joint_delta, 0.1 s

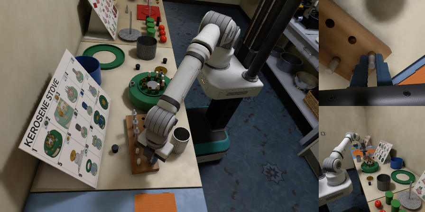R joints -47 59 59 0 62 4, 542 519 54, 0 1 -100, -68 74 1, 12. Torso joints 474. Base. Camera 683 846 722, -25 -63 -73, -96 23 13

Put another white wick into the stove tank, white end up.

R500500500500500500488
